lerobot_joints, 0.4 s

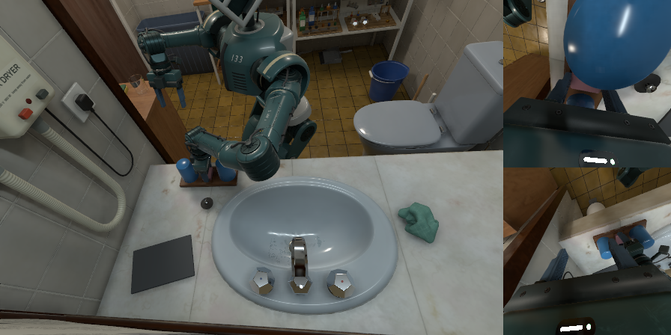R joints 91 33 -67 122 93 -98 40, 369 -58 234, 18 20 -96, -75 66 -1, 76. L joints 100 47 -117 123 79 -64 44, 384 158 36, 11 -8 -99, 56 83 0, 56. Torso joints 341. Base. Camera 399 752 787, -19 -55 -81, -85 50 -15
{"right_j1.pos": 90.9, "right_j2.pos": 32.5, "right_j3.pos": -66.6, "right_j4.pos": 121.8, "right_j5.pos": 92.9, "right_j6.pos": -98.3, "right_j7.pos": 40.3, "right_grip.pos": 69, "left_j1.pos": 100.2, "left_j2.pos": 46.6, "left_j3.pos": -117.1, "left_j4.pos": 123.4, "left_j5.pos": 79.3, "left_j6.pos": -64.1, "left_j7.pos": 44.4, "left_grip.pos": 51, "t1.pos": 341.4, "forward.pos": 0.0, "left.pos": 0.0, "turn_left.pos": 0.0}

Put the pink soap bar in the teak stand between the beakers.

{"right_j1.pos": 90.9, "right_j2.pos": 32.5, "right_j3.pos": -66.6, "right_j4.pos": 121.7, "right_j5.pos": 92.9, "right_j6.pos": -98.2, "right_j7.pos": 40.3, "right_grip.pos": 69, "left_j1.pos": 100.0, "left_j2.pos": 46.5, "left_j3.pos": -117.1, "left_j4.pos": 123.2, "left_j5.pos": 79.2, "left_j6.pos": -64.1, "left_j7.pos": 44.4, "left_grip.pos": 66, "t1.pos": 341.4, "forward.pos": -0.1, "left.pos": 0.2, "turn_left.pos": 0.0}
